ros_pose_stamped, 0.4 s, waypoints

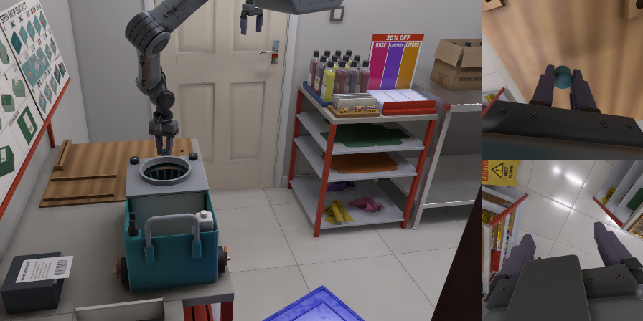R 502 -329 389, 0 0 -100, 0 -100 0, 94. L 268 368 73, 1 0 -100, 85 52 1, 27. Base. Camera -875 1177 795, 60 -64 -48, -72 -70 4
right_pose: {position: {x: 0.5015, y: -0.3289, z: 0.3886}, orientation: {x: -1.000, y: 0.001, z: 0.001, w: 0.000}}
right_gripper: {position: 0.0940}
left_pose: {position: {x: 0.2678, y: 0.3681, z: 0.0730}, orientation: {x: 0.490, y: 0.872, z: 0.003, w: 0.001}}
left_gripper: {position: 0.0269}
base: {forward: 0.0000, left: 0.0000, turn_left: 0.000}

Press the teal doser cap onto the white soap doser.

right_pose: {position: {x: 0.5016, y: -0.3288, z: 0.3886}, orientation: {x: -1.000, y: 0.001, z: 0.000, w: 0.000}}
left_pose: {position: {x: 0.1608, y: 0.4225, z: 0.1506}, orientation: {x: 0.354, y: 0.935, z: 0.003, w: 0.003}}
left_gripper: {position: 0.0153}
